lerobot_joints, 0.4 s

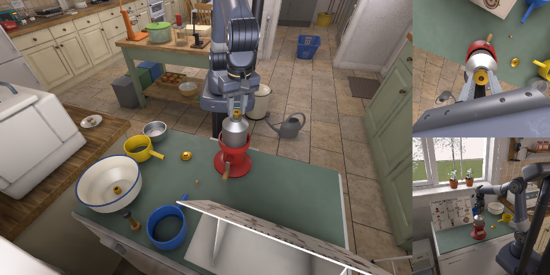R joints -10 24 84 0 72 165, 484 76 276, 0 0 -100, 43 -90 0, 31. Torso joints 580. Base. Camera 991 58 645, -71 -12 -69, -12 99 -5
{"j1.pos": -10.1, "j2.pos": 23.7, "j3.pos": 84.0, "j4.pos": 0.0, "j5.pos": 72.4, "j6.pos": 164.6, "grip.pos": 28, "t1.pos": 580.0, "forward.pos": 0.0, "left.pos": 0.0, "turn_left.pos": 0.0}

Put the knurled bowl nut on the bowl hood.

{"j1.pos": -10.1, "j2.pos": 23.9, "j3.pos": 84.1, "j4.pos": 0.0, "j5.pos": 72.2, "j6.pos": 164.6, "grip.pos": 38, "t1.pos": 579.9, "forward.pos": 0.0, "left.pos": 0.0, "turn_left.pos": 0.0}
